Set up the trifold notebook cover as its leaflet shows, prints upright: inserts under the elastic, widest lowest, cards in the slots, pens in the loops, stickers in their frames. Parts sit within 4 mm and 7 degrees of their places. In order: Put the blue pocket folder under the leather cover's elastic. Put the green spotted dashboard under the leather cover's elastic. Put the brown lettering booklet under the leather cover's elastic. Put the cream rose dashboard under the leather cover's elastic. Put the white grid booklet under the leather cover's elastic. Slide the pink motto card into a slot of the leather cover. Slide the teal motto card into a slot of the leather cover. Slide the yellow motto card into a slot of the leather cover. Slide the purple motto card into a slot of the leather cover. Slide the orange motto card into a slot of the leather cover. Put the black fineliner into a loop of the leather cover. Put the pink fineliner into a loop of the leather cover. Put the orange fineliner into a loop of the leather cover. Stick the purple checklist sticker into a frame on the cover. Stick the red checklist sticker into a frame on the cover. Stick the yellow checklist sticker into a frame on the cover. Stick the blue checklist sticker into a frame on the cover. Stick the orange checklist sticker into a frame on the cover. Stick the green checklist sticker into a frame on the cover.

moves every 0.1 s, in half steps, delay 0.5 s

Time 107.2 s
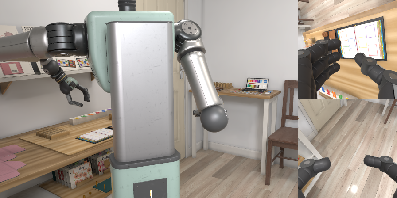C511 R577596638511553584599500487048t500466629i523603629m500532631r477600631e556563500 L412566616555580525433560456022t500521645i523481646m500481646r477481647e340498532

R501456498e500458500 L503456497e500458503
R501456498e500458500 L503456497e500458503
R501460498e499460502 L501460498e500458503
R501470498e496462502 L500468497e500464503
R501478498e496470502 L501476498e500472503
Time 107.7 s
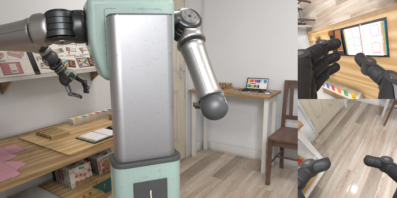C511 R577585638511553584599500487048t500466629i523603629m500532631r477600631e556552500 L412555616555580525433560456022t500521645i523481646m500481646r477481647e340487532

R501486498e499484502 L501486498e500484503
hold
hold
hold
B500498503
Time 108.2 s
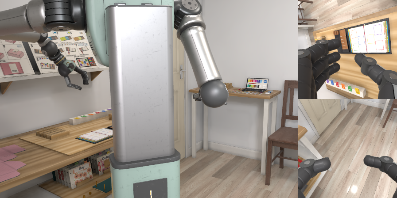C511 R577575638511553584599500487048t500466629i523603629m500532631r477600631e556541500 L412545616555580525433560456022t500521645i523481646m500481646r477481647e340476532

B500494510
B501489520
R504500498 B501484529
B502479538
B502475546
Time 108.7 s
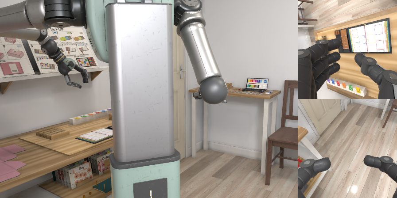C511 R576574638510553584599500488048t500466629i523603629m500532631r477600631e556540501 L412544616555580525433560456022t500521645i523481646m500481646r477481647e340476532

B502471553
B503468561
B504464568
B504462571
B504459575
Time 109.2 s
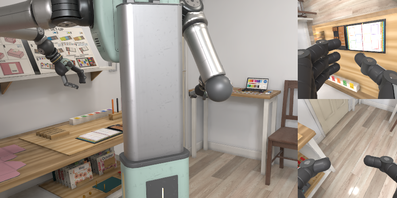C511 R569574652500553585600500500048t500466629i523603629m500532631r477600631e565540513 L408544610552580531439560448022t500521645i523481646m500481646r477481647e347476518

B505457579
B505457581
B505458579
B505457580
B505458578
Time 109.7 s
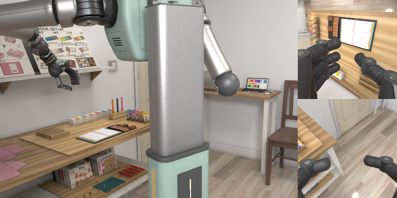C511 R548574677479553582597500525048t500466629i523603629m500532631r477600631e580540542 L403544596542580543454560434022t500521645i523481646m500481646r477481647e367476491

B504459576
B504462572
B504464567
B503467562
B502470555
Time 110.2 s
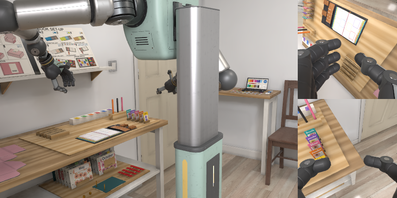C511 R515574699455553572585500553048t500466629i523603629m500532631r477600631e586541580 L401544578527580554476560423022t500521645i523481646m500481646r477481647e399476467

B502475547
B502479539
B501484531
B501488522
B500493512
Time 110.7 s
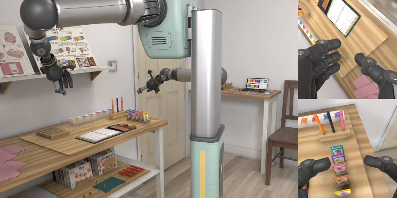C511 R485574710438553558569500572048t500466629i523603629m500532631r477600631e583540611 L404544564513580559496560420022t500521645i523481646m500481646r477481647e430476456

hold
hold
hold
hold
hold
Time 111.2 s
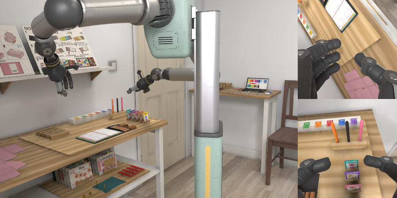C511 R471574712433553552561500579048t500466629i523603629m500532631r477600631e579540624 L407544558506580560504560420022t500521645i523481646m500481646r477481647e443476453

hold
R508516499
R514532496
R517544493
R521552491
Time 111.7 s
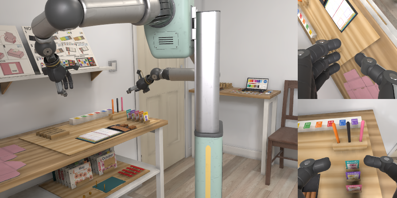C511 R471574711433553552561500579048t500466629i523603629m500532631r477600631e580540624 L407544558507580560504560420022t500521645i523481646m500481646r477481647e443476453

R525562490
R525564493500502500500
R521554494
R515538495
R511526496
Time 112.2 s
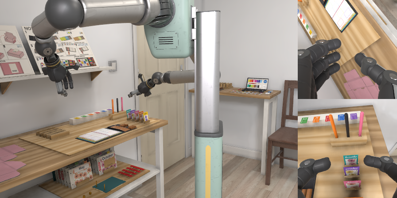C511 R474583710432553552561500579048t500466629i523603629m500532631r477600631e580540620 L407544558507580560504560420022t500521645i523481646m500481646r477481647e443476453

R507514498
R504506498
hold
hold
hold
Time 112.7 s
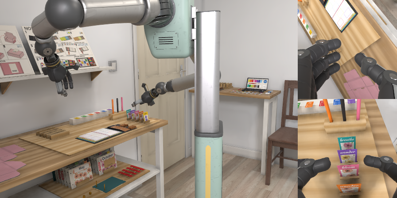C511 R479596708433553552562500579048t500466629i523603629m500532631r477600631e579540617 L407544558507580560504560420022t500521645i523481646m500481646r477481647e443476453

hold
hold
R501498498
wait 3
R499520504
R493538508501500498500
R491540508
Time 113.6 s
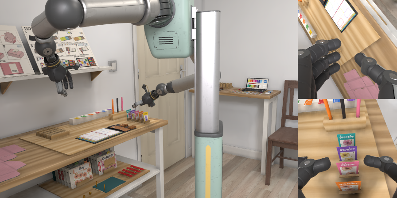C511 R479597708433553552562500579048t500466629i523603629m500532631r477600631e579540616 L407544558507580560504560420022t500521645i523481646m500481646r477481647e443476453

R495534506
R500526503
R506518500
R504510498
hold
